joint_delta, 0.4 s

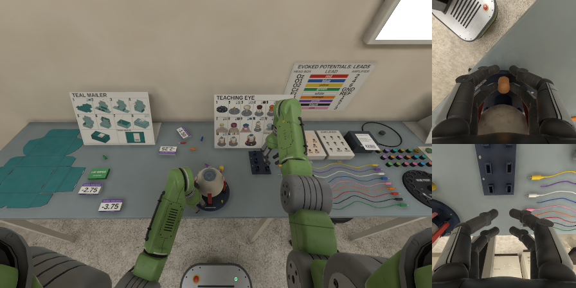R joints 6 11 72 18 125 140 -151, 551 -254 147, -15 0 -99, 1 -100 0, 18, tips 19 -17 147, 18 17 147, -18 17 146, -18 -17 146. L joints -16 -28 43 94 137 129 16, 393 93 39, 8 -8 -99, 70 71 0, 15, tips 18 16 146, 18 -16 147, -18 -17 147, -18 17 147. Torso joints 801. Base. Head 0 50. Camera 110 0 783, 64 0 -77, 0 -100 0

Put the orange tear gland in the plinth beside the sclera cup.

Ri500500500m500500500r500499500 L500503489500510485509501t500500500i500500500m500520492r500480492 B500500500 E499500
